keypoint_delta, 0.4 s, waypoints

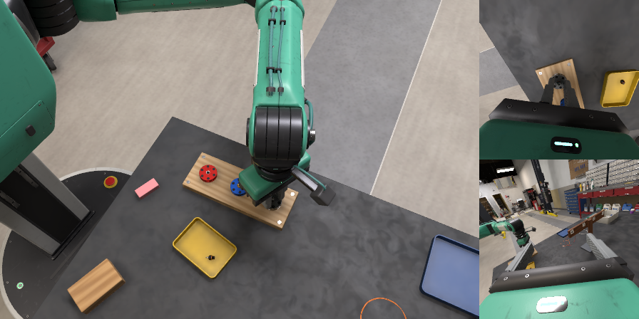R -129 419 -113, 86 10 49, 49 6 -87, 110. L 33 661 298, 0 100 0, -81 0 -58, 20. Camera 701, -3 87 50, 100 4 0

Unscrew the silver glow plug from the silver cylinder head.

R500500500500500500500500500 L499500500517500512485499489
